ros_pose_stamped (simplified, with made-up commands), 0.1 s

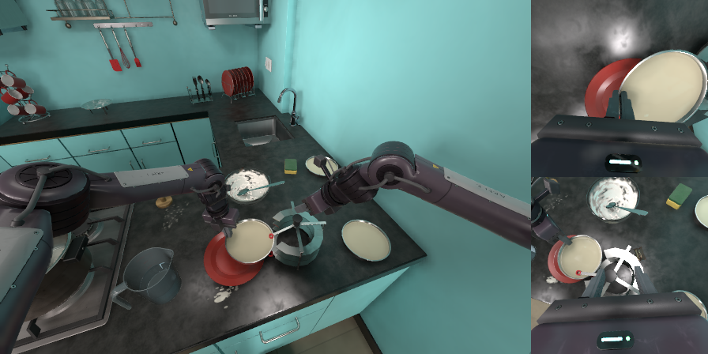R 526 -163 1089, 46 31 -83, 54 -84 -1, 53. L 550 93 927, -4 -11 -99, -33 -94 11, 3. Base. Head -5 41. Camera 141 -8 1553, 74 -6 -66, -8 -100 0
right_pose: {position: {x: 0.5262, y: -0.1633, z: 1.0885}, orientation: {x: -0.919, y: -0.269, z: -0.276, w: 0.087}}
right_gripper: {position: 0.0528}
left_pose: {position: {x: 0.5499, y: 0.0926, z: 0.9275}, orientation: {x: 0.984, y: -0.170, z: -0.008, w: 0.056}}
left_gripper: {position: 0.0025}
base: {forward: 0.0000, left: 0.0000, turn_left: 0.000}
head: {pan: -0.082, tilt: 0.722}

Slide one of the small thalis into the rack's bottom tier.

right_pose: {position: {x: 0.5330, y: -0.1858, z: 1.0872}, orientation: {x: -0.939, y: -0.202, z: -0.269, w: 0.067}}
right_gripper: {position: 0.0478}
left_pose: {position: {x: 0.5484, y: 0.0710, z: 0.9284}, orientation: {x: 0.983, y: -0.171, z: -0.009, w: 0.062}}
left_gripper: {position: 0.0000}
head: {pan: -0.083, tilt: 0.722}
